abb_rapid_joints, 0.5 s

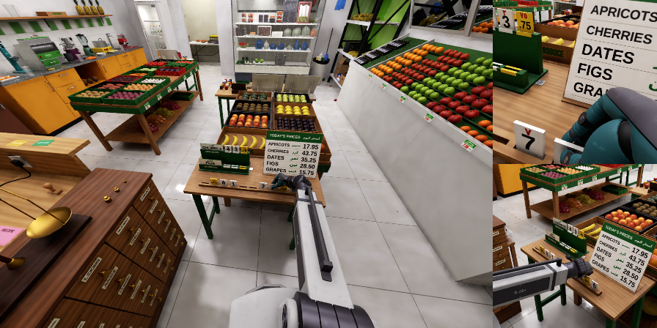R joints 10 76 52 42 -44 -15, 681 17 63, 6 53 -85, 99 -11 0, 1, tips 15 38 122, 23 54 121, 7 54 123, -9 31 76, -18 32 68. Torso joints 653. Base. Camera 37 172 838, 73 1 -68, 2 -100 0
MoveAbsJ [10.0,76.1,51.8,41.8,-44.2,-15.3], vmax, fine, tool0;
g_MoveTo 1.4;
Set_thumb [15.0,37.7,121.8];
Set_index [23.4,54.3,121.0];
Set_middle [6.6,53.9,122.9];
Set_ring [-8.7,31.0,76.0];
Set_little [-18.0,31.7,68.1];
Set_torso [652.5];
Set_base [0.0,0.0,0.0];

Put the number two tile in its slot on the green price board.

MoveAbsJ [9.0,81.9,49.7,37.7,-48.0,-9.1], vmax, fine, tool0;
g_MoveTo 0.0;
Set_thumb [15.9,46.5,118.3];
Set_index [22.5,51.5,120.4];
Set_middle [5.7,49.1,121.1];
Set_ring [-8.6,29.2,69.3];
Set_little [-15.9,30.3,60.3];
Set_base [-0.1,0.0,0.0];
